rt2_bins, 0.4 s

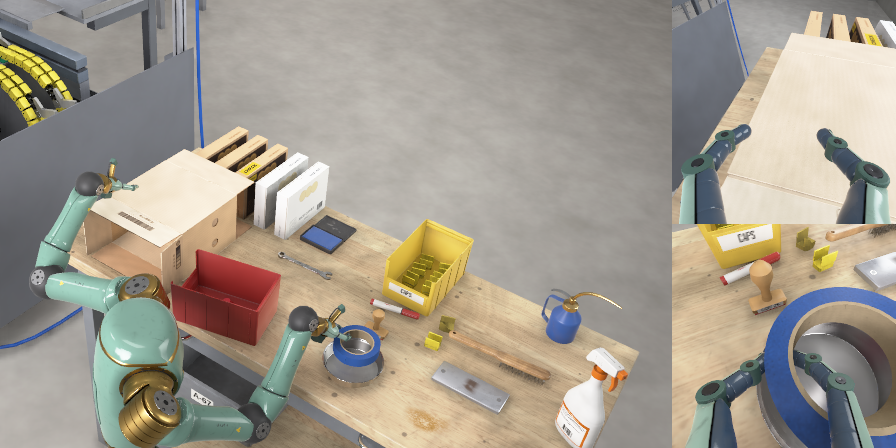R 514 106 92, 70 32 -63, 42 -91 1, 10, tips 0 -13 95, 0 7 97. L 15 603 208, 49 72 -50, 83 -56 0, 46, tips 0 29 97, 0 -28 97. Camera 55 -1238 1498, 23 76 -61, 97 -21 10

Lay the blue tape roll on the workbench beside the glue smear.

0 141 116 128 128 128 128 255 128 128 128 128 128 128 128 128 128 128 128 128 114 128 128 128 128 128 128
